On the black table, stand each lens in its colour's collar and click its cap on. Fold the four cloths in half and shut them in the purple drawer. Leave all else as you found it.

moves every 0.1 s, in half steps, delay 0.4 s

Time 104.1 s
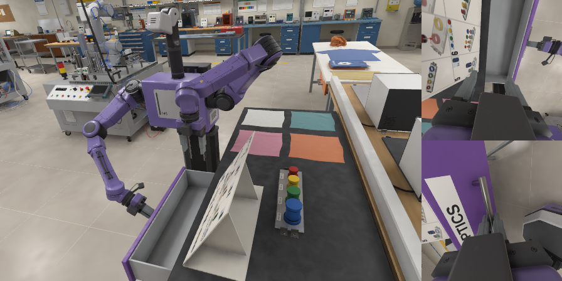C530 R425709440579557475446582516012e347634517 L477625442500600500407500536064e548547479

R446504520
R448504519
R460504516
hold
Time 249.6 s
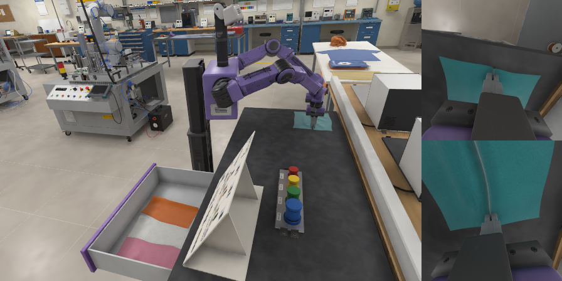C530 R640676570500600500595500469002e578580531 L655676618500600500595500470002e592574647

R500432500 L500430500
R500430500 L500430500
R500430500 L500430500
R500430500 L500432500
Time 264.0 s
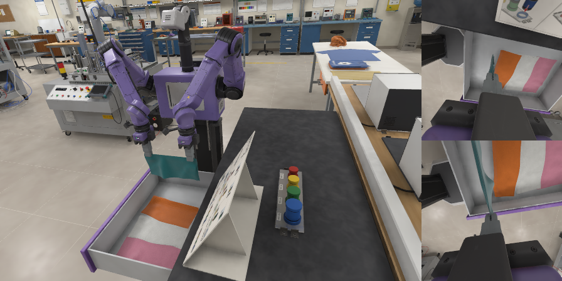C530 R420652479501600500472501404002e385545535 L469652465500600500472500404002e516540504

R492542469 L492542469
R490540471 L492540471
R490540471 L492540471
R490540471 L492540471
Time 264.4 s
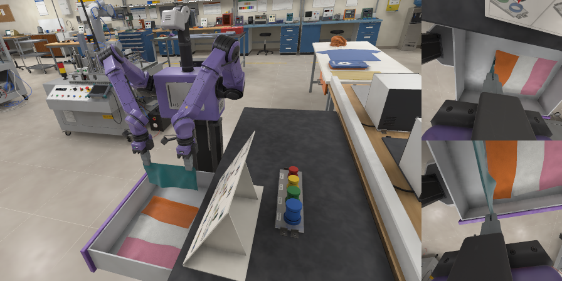C530 R418660473500600501472501404002e386551529 L467660459500600500472500404002e513546497

R492540469 L492540469
R492540471 L494542471
R495540478 L495540478e490536475
R496540488 L498540488
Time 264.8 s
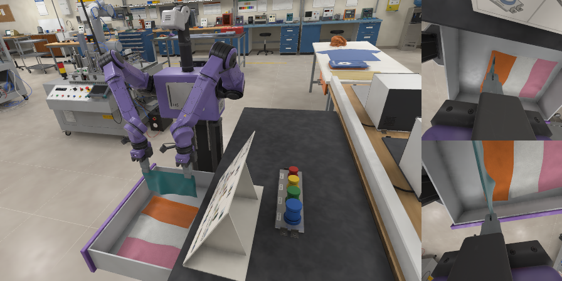C530 R417666468500600501472501404002e387556524 L465666454500600500472500404002e509551493

R497538496 L499538496
R498538500 L500538500
R498538500 L500538500
R500538500 L500538500
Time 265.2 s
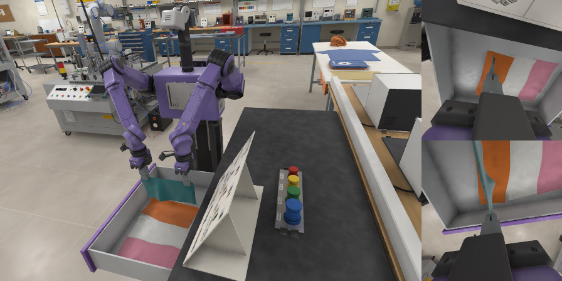C530 R416672464500600501472501404002e388562520 L464673449500600500472500404002e507557489

R500538500 L500538500
R501538504 L502538502
R504534514 L506534511
R506532525 L507530523
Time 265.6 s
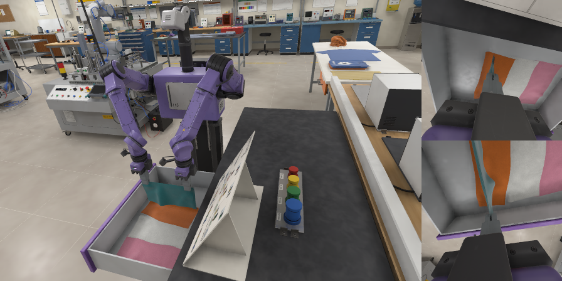C530 R415678463500600501472501404002e389565517 L464678449500600500472500404002e505561486

R509528535 L511528535
R510526541 L512528541
R512526541 L512528541
R512530541 L512530541
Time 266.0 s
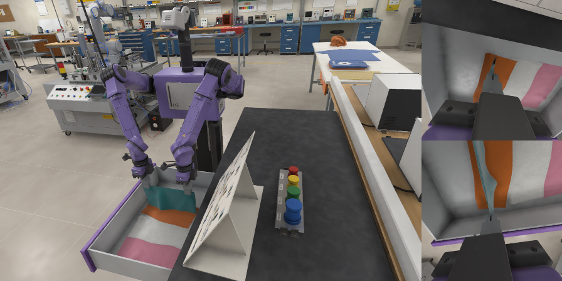C530 R415684463500600501472501404002e390569515 L464684449500600500472500404002e503564485

R512532541e512502496 L514532540
R512534541 L514532542
R512534543 L512534543
R510534543 L512532543e484510500
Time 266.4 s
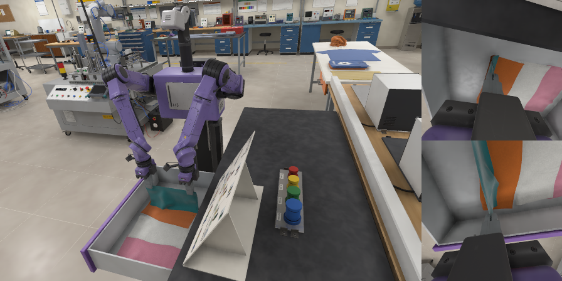C530 R417688469500600500472500404002e391568515 L466689455500600500472500404002e501564486

R510534543 L512534541
R510532541 L512532541
R511530539 L511530539
R509526537 L511526537
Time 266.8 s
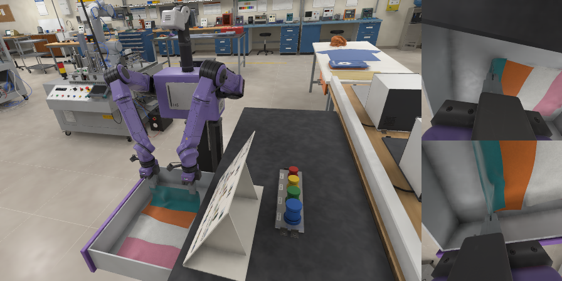C530 R419693475500600500472500404002e394569514 L468694461500600500472500404002e498565486

R509524535 L511524535
R509524533 L511524533
R508524531 L511524533
R508524531 L510524531
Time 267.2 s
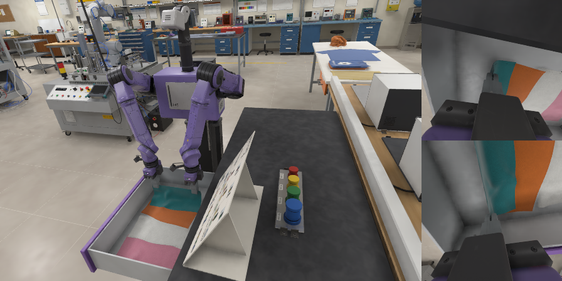C530 R421699481500600500472500404002e398570513 L469699467500600500472500404002e496566487

R509522533 L510524531
R509522533 L510524531
R509522533 L510522531
R508522531 L508522531
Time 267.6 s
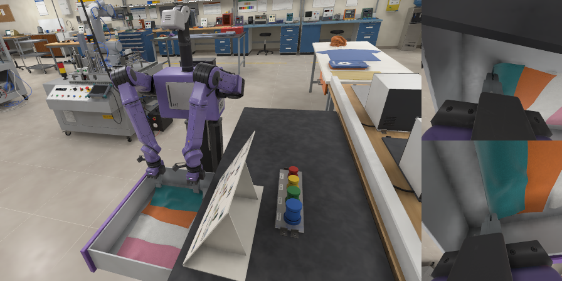C530 R422702486500600500472500404002e402570512 L471702472500600500472500404002e492568488

R505516523 L507516523
hold
hold
R500502502
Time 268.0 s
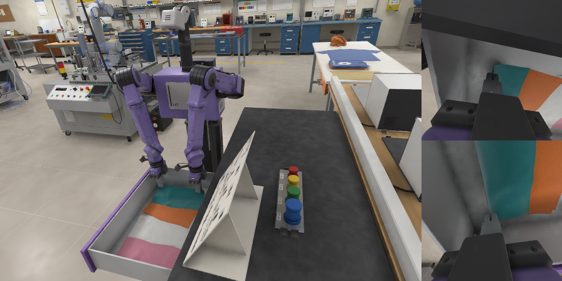C530 R424706491500600500472500404002e407571512 L472706477500600500472500404002e488570489

hold
hold
R498500500500500500526 L500500500500500500526
hold
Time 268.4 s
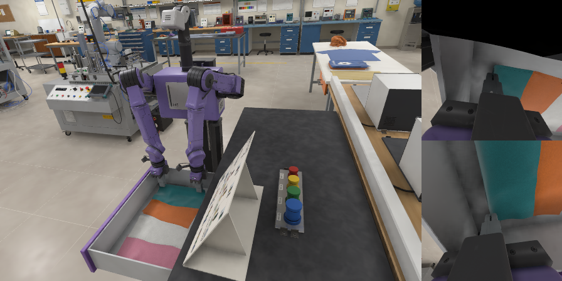C530 R424708494500600500472500404002e410572512 L473708480500600500472500404002e486571490

hold
hold
hold
R503498506 L501498504
R503498510 L503498510
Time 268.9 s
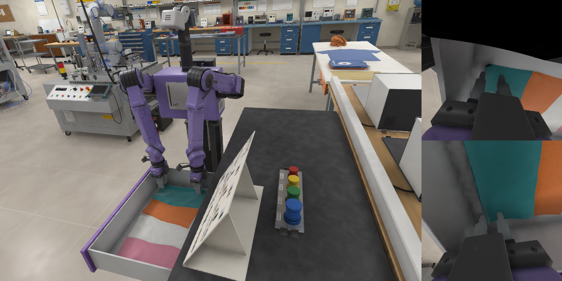C530 R424708494500600500472500404028e410572512 L473708480500600500472500404028e486571490

R506498513 L504496514
R504492514 L504492516
R503468510 L502470512
R503442504 L501442506
R500420502 L500420502
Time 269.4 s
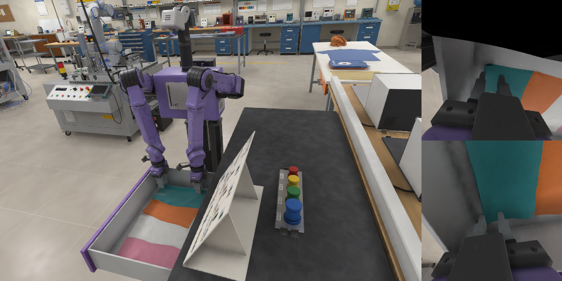C530 R424708495500600500472500404028e410572512 L473708480500600500472500404028e486571490

R500410500 L500408500
R500406500 L500406498
R500404498500500500517 L498404498502502500517e564426527
R497400492 L497400494e571428529
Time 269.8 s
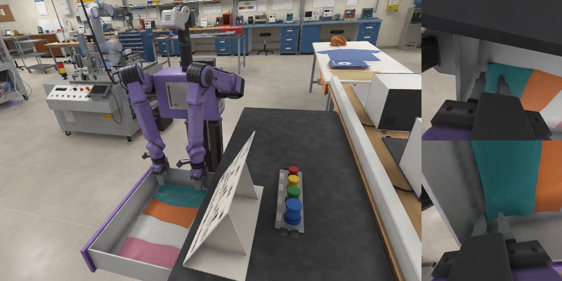C530 R425703496500600500472500404028e411569513 L474703482500600500472500404028e486567492

R496396488 L496396488e577432530
R496392484 L496392484500500500500e577436534
R496392482 L496392482e576442536
R495390480 L494392483e574448540
